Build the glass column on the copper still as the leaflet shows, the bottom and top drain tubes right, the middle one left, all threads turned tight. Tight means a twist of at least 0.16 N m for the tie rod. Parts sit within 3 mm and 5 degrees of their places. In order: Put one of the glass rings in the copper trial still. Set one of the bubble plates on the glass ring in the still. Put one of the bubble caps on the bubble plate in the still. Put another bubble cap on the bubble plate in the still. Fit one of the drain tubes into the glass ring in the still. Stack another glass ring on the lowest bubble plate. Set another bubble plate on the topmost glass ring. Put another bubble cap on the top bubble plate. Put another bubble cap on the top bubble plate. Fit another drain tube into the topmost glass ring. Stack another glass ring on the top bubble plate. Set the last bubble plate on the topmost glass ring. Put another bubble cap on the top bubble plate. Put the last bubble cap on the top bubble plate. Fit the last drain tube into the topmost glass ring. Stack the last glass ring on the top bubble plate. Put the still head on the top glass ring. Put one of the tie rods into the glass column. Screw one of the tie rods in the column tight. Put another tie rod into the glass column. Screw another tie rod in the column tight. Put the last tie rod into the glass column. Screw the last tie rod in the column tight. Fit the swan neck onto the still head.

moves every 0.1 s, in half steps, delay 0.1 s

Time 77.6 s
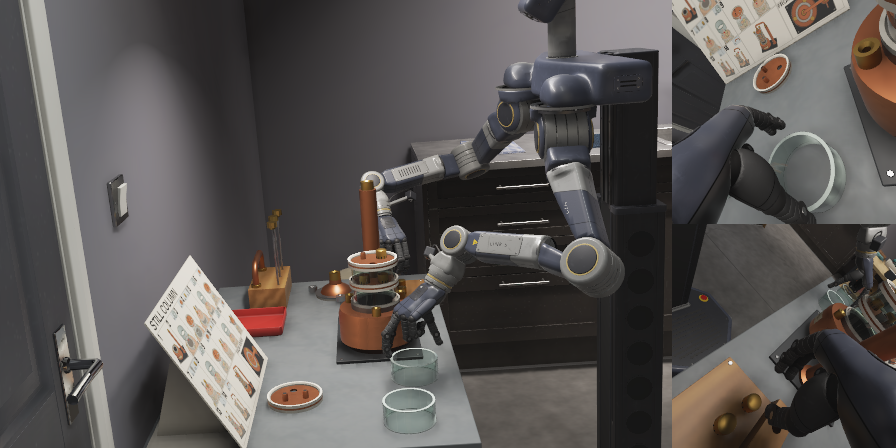C515 R526671776502600495529494404036t514521625i524572626m506572625r490540566l479539559e585613827 L525678659500600500595500532096t515512623i524395625m507394625r490460566l479461560e606626610

R502534501
R503516500
hold
hold
hold
hold
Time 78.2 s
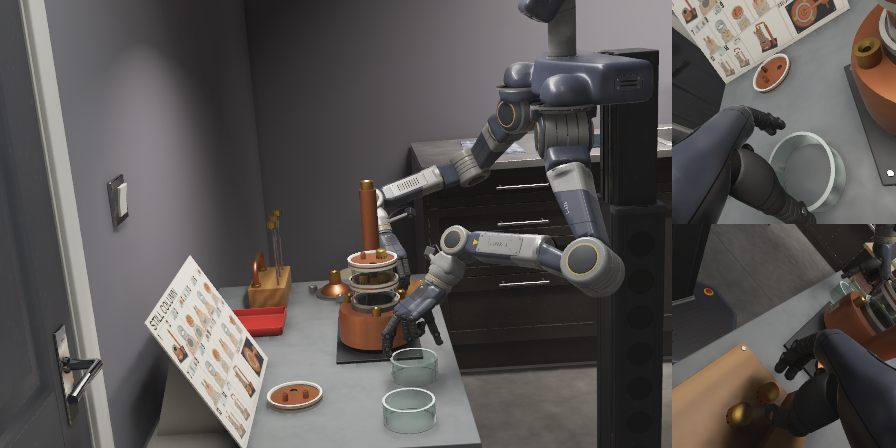C515 R526683777502600495531495405036t514521625i524572626m506572625r490540566l479539559e584616824 L525678659500600500595500532096t515512623i524395625m507394625r490460566l479461560e606626610

hold
R501498498
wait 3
R501512498499498502500
R500524497
R501528498
R502526501
